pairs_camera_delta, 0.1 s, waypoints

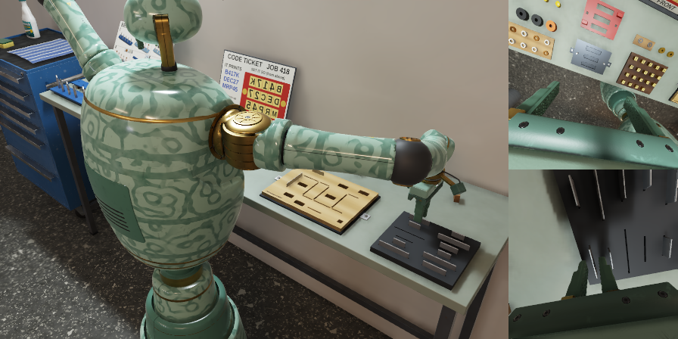R 450 123 1214, 4 84 54, -66 42 -62, 20. L -340 -410 1514, 4 84 54, 83 28 -49, 110. Base. Camera 1692, -3 -84 -54

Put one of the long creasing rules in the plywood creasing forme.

R: position x=+0 y=+3 z=+2 rotation rx=-0.4 ry=+0.0 rz=+0.0 | L: position x=+0 y=-1 z=+0 rotation rx=+0.0 ry=-0.1 rz=+0.1 | base forward=+0 left=+0 turn_left=+0.1
